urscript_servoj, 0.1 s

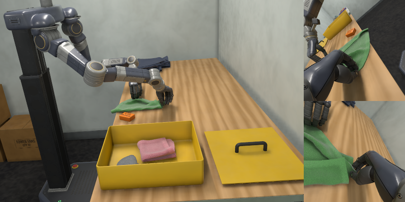R joints 25 61 -84 45 104 -49 -66, 608 -85 26, 3 8 -100, 38 92 9, 0, tips 17 43 122, 21 58 126, 4 56 126, -13 51 122, -28 53 109. L joints 43 21 -56 82 61 -81 -75, 428 76 14, 1 -16 -99, -8 98 -16, 0, tips 16 -44 122, 21 -56 124, 4 -58 124, -12 -54 121, -28 -56 109. Torso joints 626. Base. Camera 609 -1552 639, -4 93 -38, 100 1 -8
servoj([0.4376, 1.0617, -1.4640, 0.7899, 1.8149, -0.8540, -1.1433]) # right
rq_move(255) # right
set_thumb([0.017, 0.043, 0.122]) # right
set_index([0.021, 0.058, 0.126]) # right
set_middle([0.004, 0.056, 0.126]) # right
set_ring([-0.013, 0.051, 0.122]) # right
set_little([-0.028, 0.053, 0.109]) # right
servoj([0.7567, 0.3604, -0.9719, 1.4339, 1.0698, -1.4125, -1.3164]) # left
rq_move(255) # left
set_thumb([0.016, -0.044, 0.122]) # left
set_index([0.021, -0.056, 0.124]) # left
set_middle([0.004, -0.058, 0.124]) # left
set_ring([-0.012, -0.054, 0.121]) # left
set_little([-0.028, -0.056, 0.109]) # left
set_torso([0.626])
set_base([0.000, 0.000, 0.0000])

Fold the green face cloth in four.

servoj([0.4362, 1.0752, -1.4773, 0.7993, 1.8187, -0.8515, -1.1251]) # right
set_thumb([0.018, 0.056, 0.117]) # right
set_index([0.020, 0.047, 0.122]) # right
set_middle([0.004, 0.051, 0.123]) # right
servoj([0.7571, 0.3598, -0.9765, 1.4547, 1.0539, -1.4215, -1.2949]) # left
set_thumb([0.018, -0.056, 0.117]) # left
set_index([0.021, -0.050, 0.122]) # left
set_middle([0.004, -0.053, 0.122]) # left
set_ring([-0.012, -0.055, 0.121]) # left
set_base([0.000, 0.000, 0.0002])
